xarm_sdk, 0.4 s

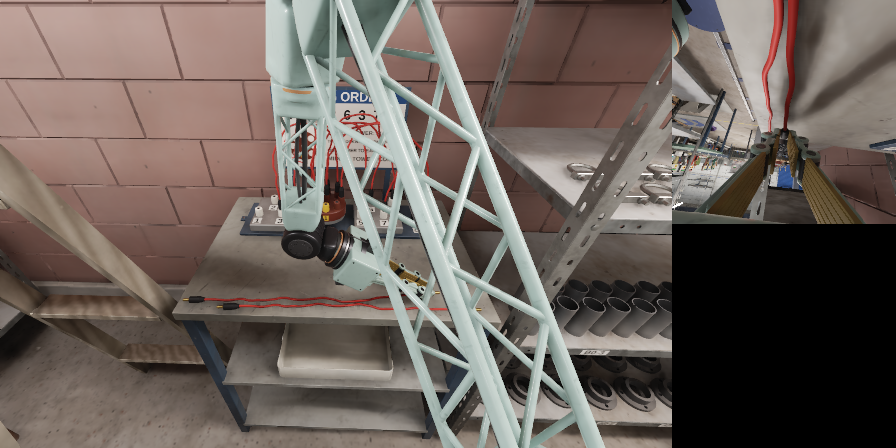R 493 -124 45, -19 -83 -52, 97 -22 1, 15. Base. Head -12 37. Camera 66 192 612, 78 -17 -60, -21 -98 0
arm.set_servo_cartesian([492.9, -123.6, 45.3, 179.2, 58.8, 76.4])
arm.set_gripper_position(74)
base.move(0.0, 0.0, 0.0)
head.move(-12.1, 36.8)

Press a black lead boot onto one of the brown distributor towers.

arm.set_servo_cartesian([538.0, -107.9, 84.4, 172.4, 47.1, 65.5])
arm.set_gripper_position(0)
base.move(0.0, -0.2, 0.0)
head.move(-12.2, 36.8)
